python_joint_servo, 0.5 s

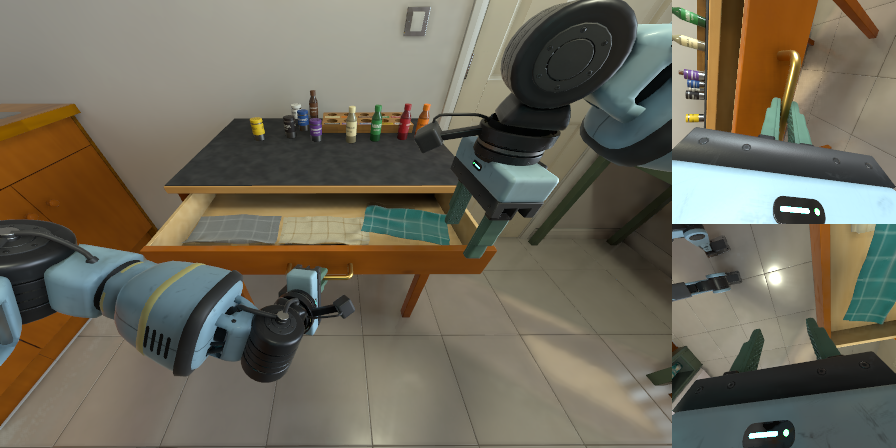R joints 143 42 -87 109 109 -101 -22, 471 -186 962, -1 0 -100, 100 1 -1, 60. L joints 119 26 -113 125 7 -79 22, 526 33 771, 84 -25 -49, -50 0 -86, 12. Torso joints 284. Base. Head 0 42. Camera 234 1 1191, 74 0 -67, 0 -100 0
right.servo_j([2.498, 0.742, -1.511, 1.895, 1.897, -1.758, -0.389])
right.gripper.move(0.060)
left.servo_j([2.070, 0.457, -1.976, 2.186, 0.124, -1.372, 0.390])
left.gripper.move(0.012)
torso.move(0.284)
base.move(0.000, 0.000, 0.000)
head.move(0.002, 0.733)

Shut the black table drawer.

right.servo_j([2.497, 0.742, -1.511, 1.892, 1.896, -1.758, -0.391])
left.servo_j([2.079, 0.459, -1.948, 2.040, 0.155, -1.229, 0.339])
left.gripper.move(0.000)
